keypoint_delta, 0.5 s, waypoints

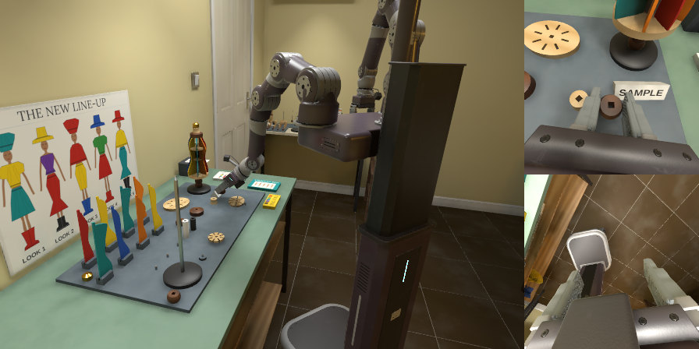R 444 272 1393, 0 100 0, 86 0 51, 94. L -170 558 1296, -68 68 28, 41 3 91, 34. Base. Camera 621, 1 35 94, 100 -2 0

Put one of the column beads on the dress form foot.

R500500500500500500500500500 L451409413585572412593560431 B500500500
